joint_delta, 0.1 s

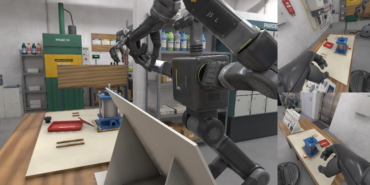R joints 112 78 -64 98 125 -95 7, 360 -333 343, -22 30 -93, 82 57 0, 24, tips 15 27 124, 24 66 126, 6 67 125, -10 40 66, -21 39 59. L joints 111 78 -64 98 125 -94 7, 360 330 344, -22 -31 -93, -82 58 0, 14, tips 15 -32 125, 24 -62 125, 6 -61 125, -10 -40 66, -21 -39 59. Torso joints 248. Base. Camera 517 913 343, -21 -96 -16, -98 22 1

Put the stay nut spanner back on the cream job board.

R500500500500500500499499t500500500i500500500r500500500l500500500 L500499500500500500500501t500500500i500500500m500500500r500500500l500500500 B504498438
